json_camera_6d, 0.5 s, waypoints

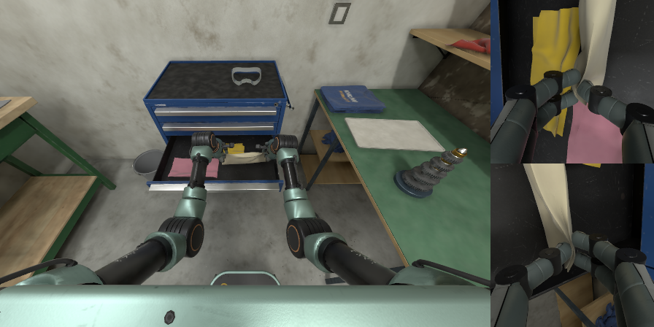R 106 -56 833, -18 7 98, 5 -100 8, 0, tips 0 -8 146, 12 7 147, -12 8 146. L -106 -55 823, 18 11 98, 6 99 -12, 0, tips 0 13 144, 12 0 146, -12 0 145. Base. Head 0 52. Camera 1385, 0 -62 -79
{"right": {"position": [0.106, -0.056, 0.833], "rotation": [-0.983, -0.066, -0.173, 0.053, -0.995, 0.079], "gripper": 0.000, "thumb": [0.000, -0.008, 0.146], "index": [0.012, 0.007, 0.147], "middle": [-0.012, 0.008, 0.146]}, "left": {"position": [-0.106, -0.055, 0.823], "rotation": [0.981, -0.085, -0.175, 0.064, 0.991, -0.121], "gripper": 0.000, "thumb": [0.000, 0.013, 0.144], "index": [0.012, 0.000, 0.146], "middle": [-0.012, 0.000, 0.145]}, "base": [0.000, 0.000, 0.000], "head": [0.001, 0.900]}

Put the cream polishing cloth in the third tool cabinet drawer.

{"right": {"position": [0.109, -0.006, 0.836], "rotation": [-0.980, -0.084, -0.181, 0.038, -0.969, 0.245], "gripper": 0.000, "thumb": [0.000, 0.015, 0.133], "index": [0.012, -0.012, 0.138], "middle": [-0.012, -0.008, 0.139]}, "left": {"position": [-0.108, -0.007, 0.832], "rotation": [0.976, -0.105, -0.192, 0.047, 0.958, -0.283], "gripper": 0.000, "thumb": [0.000, -0.003, 0.136], "index": [0.012, 0.014, 0.138], "middle": [-0.012, 0.013, 0.138]}, "base": [0.000, 0.000, 0.001], "head": [0.001, 0.900]}
